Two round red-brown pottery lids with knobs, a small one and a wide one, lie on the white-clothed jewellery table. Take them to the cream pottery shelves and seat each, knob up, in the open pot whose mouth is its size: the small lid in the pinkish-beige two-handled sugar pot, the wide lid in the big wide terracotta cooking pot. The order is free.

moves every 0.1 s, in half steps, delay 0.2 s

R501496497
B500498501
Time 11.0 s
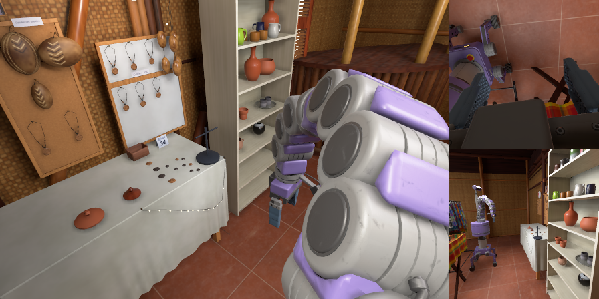C531 R541627375500600501561499579094e545528328

B500494505
B499488510
B498481515
B498474520
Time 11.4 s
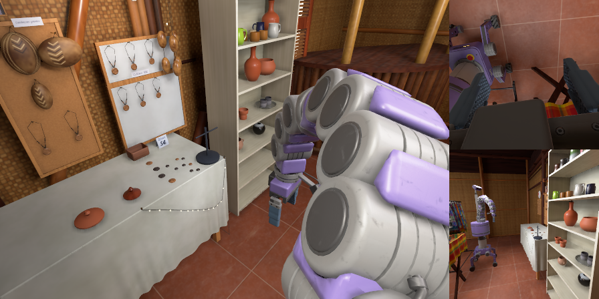C531 R540627376500600501561499579094e546528329

B498468525
B498463530
B498458534
B498453537
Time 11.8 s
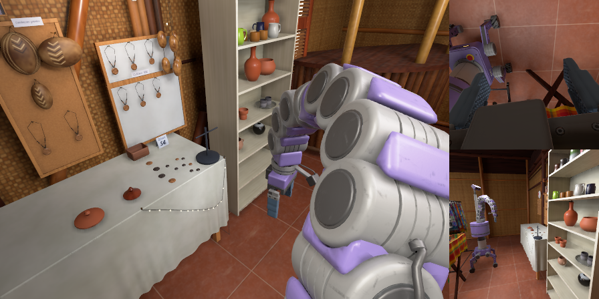C531 R540627385500600501555499583094e548528338

B498448541
B498443545
R503500501 B498439549
B498436552
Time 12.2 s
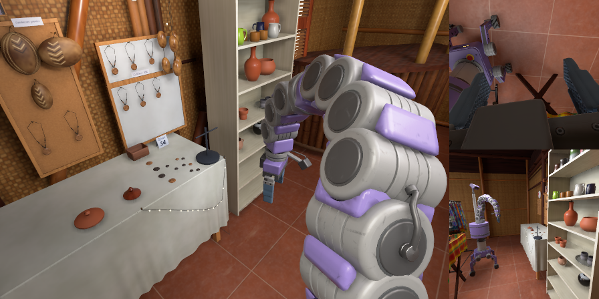C531 R537627401500600501545499589094e550528354

B498433554
B497430555
B497429556
B498427558
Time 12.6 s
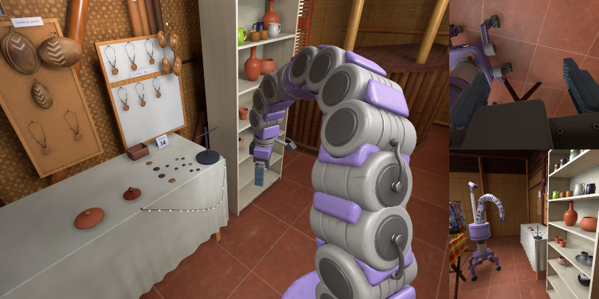C531 R530627422500600501531499595094e551528377

B499426559
B498426560
B498426559
B498427558
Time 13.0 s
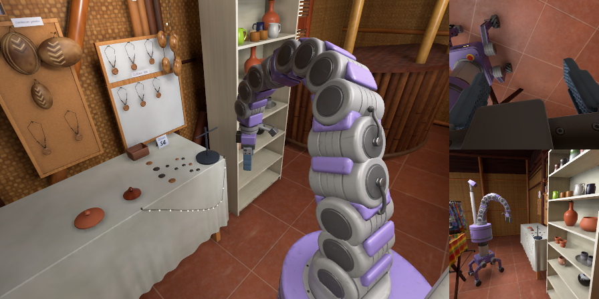C531 R519627444500600501514499599094e547528403

B498428557
B498430556
B498432555
B498436552
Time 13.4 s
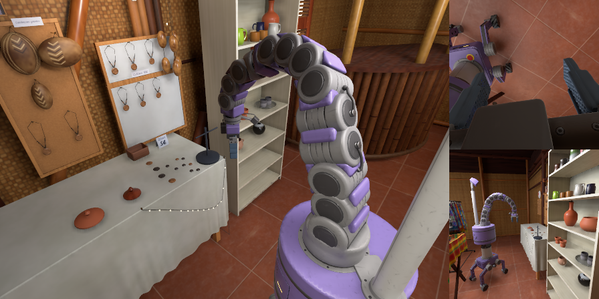C531 R504627464500600500496499600094e539528428

B498438549
B498443546
B498447543
B498451539
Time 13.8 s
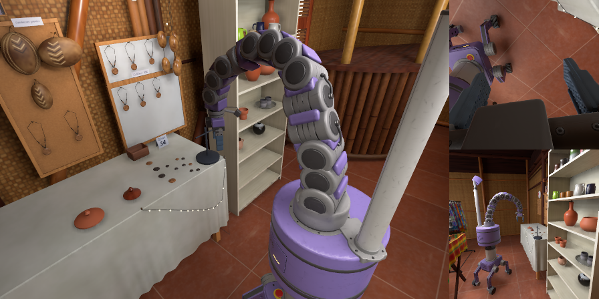C531 R488627479500600500481499598094e528528449

B497456535
B498461531
R503496497 B498467526
B498473522
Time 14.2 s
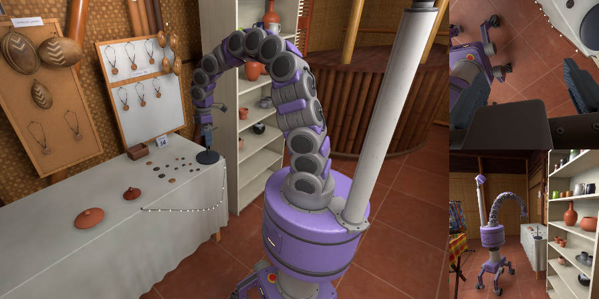C531 R475627488500600500470500595094e517528463

B498479517
B499485512
B500492506
hold
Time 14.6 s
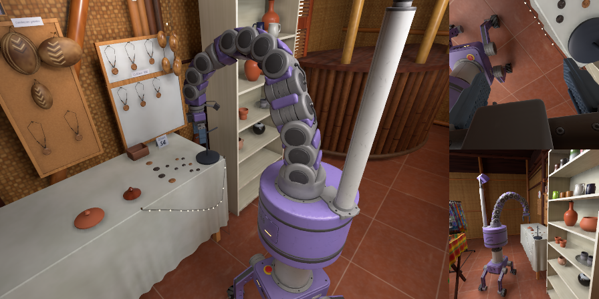C531 R468627492499600500464500593094e511527471

hold
hold
hold
hold
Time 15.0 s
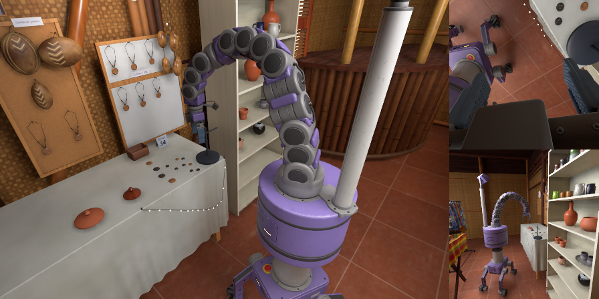C531 R467627492499600500464499593094e510527472

hold
hold
hold
hold
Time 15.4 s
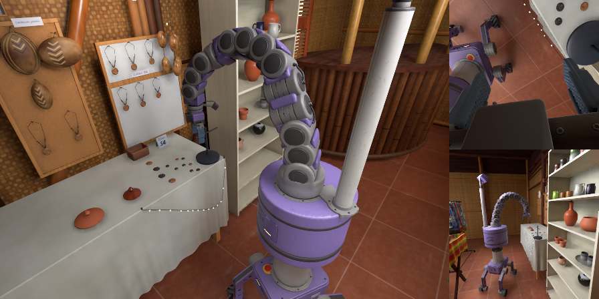C531 R467627493499600500464500593094e509528473

R492504495498506505460
R481512490497514510460
R469522486497520514460
R459528483494526519460
R454532481495528521468
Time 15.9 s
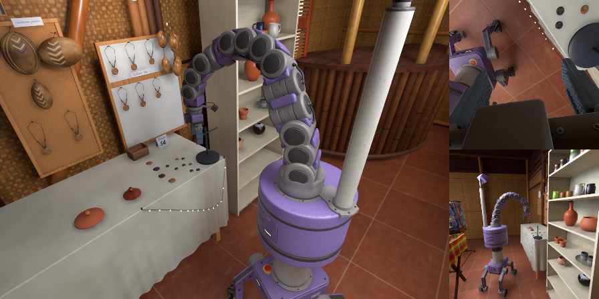C531 R465629492496600499468500595085e509529473

R453532477496530523500
R450536474497530527500
R448536475498528529500
R445538474500528528500
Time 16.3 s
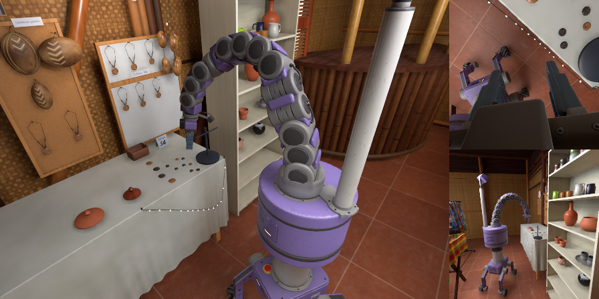C531 R455636488482598498488499599049e506533474

R444540472500526528500
R439542470503524531500
R438544466504524533500
R436544462506520534500
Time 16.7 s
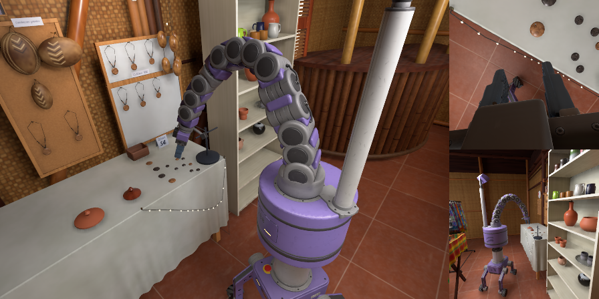C531 R442644483463593503508500600044e501539471

R435544458507518536500
R435550452507514536500
R430550450510508537500
R428552451510504537500
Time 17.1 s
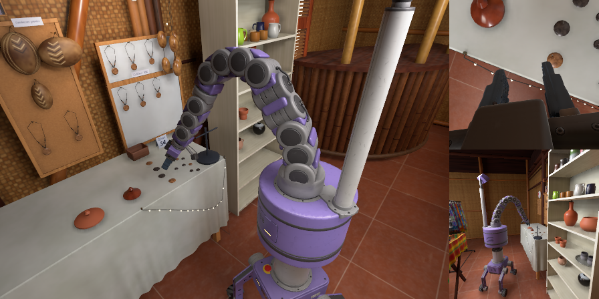C531 R428654476444581514524500597044e490550462

R426556453510502539500
R431558471511500534500
R437556487510498531500
R453542501507498523500
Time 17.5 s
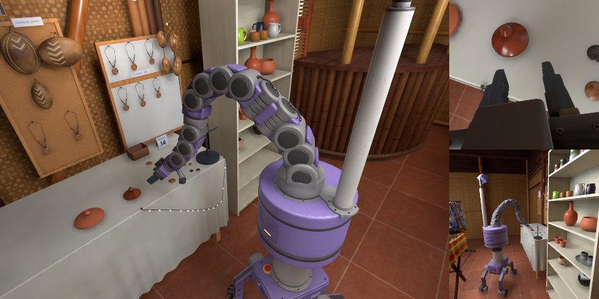C531 R411666466425563522528500596044e475570452

R470528505505500518500
R487512501
R499504498
hold
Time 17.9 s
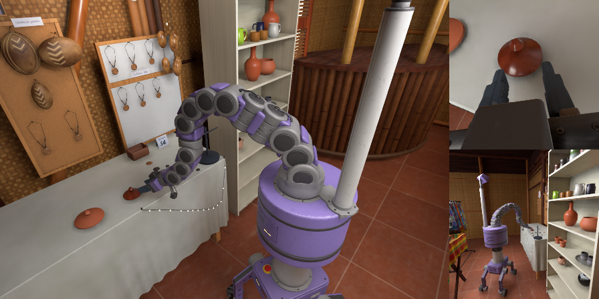C531 R400676466416548524528500596044e468588451

hold
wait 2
R504494499
hold
hold
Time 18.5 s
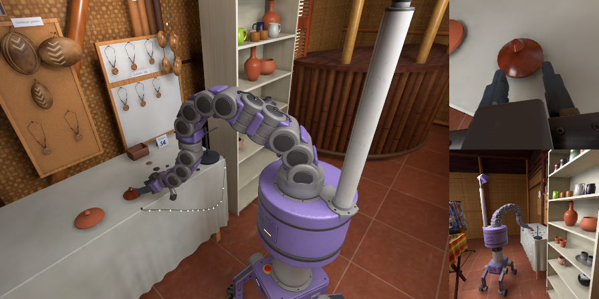C531 R399677466415547525528500596044e467590451

hold
R485498499503498507500
R466502500503498514500
R452504503505498518500
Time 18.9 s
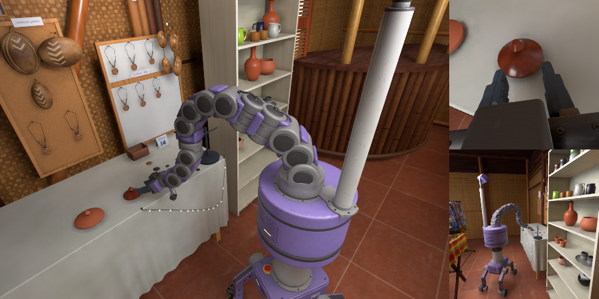C531 R399676466415547525528500596044e467589451

R449500507505498518500
R453502507502500512500
R458500507503500507500
R465496509
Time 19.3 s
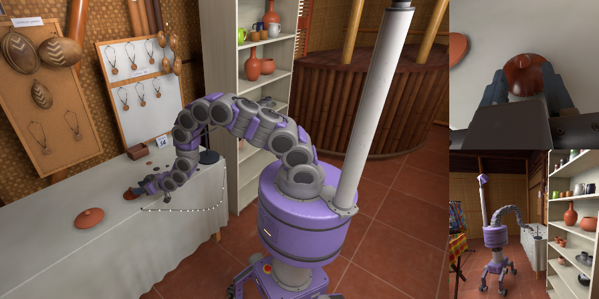C531 R390678467410537524526500597044e463598450

R475498507
R486496503
R496496501
hold
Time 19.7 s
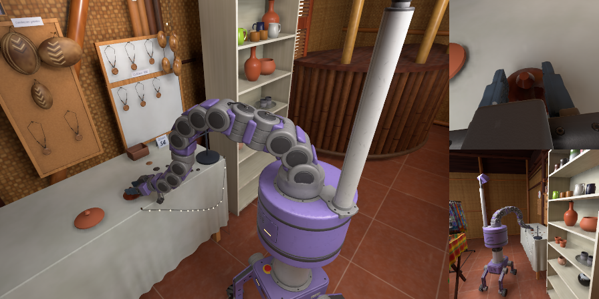C531 R382679468409534525526500597044e460602449

R502496499500500500460
R502496499500500500460
R502496499500500500460
hold
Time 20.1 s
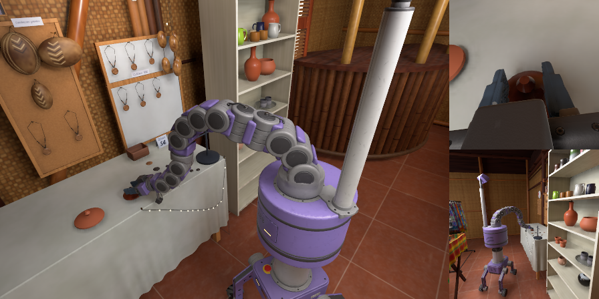C531 R381679469409534525526500597040e460602449

hold
hold
R504488499
R503470497
